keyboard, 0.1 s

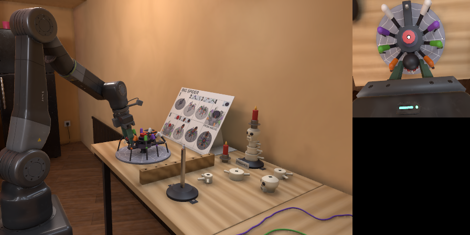R -197 348 1103, 21 97 14, 55 0 -83, 43. Base. Camera 427, 0 22 98, 100 -2 0

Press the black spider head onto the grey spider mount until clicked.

> f2 x10
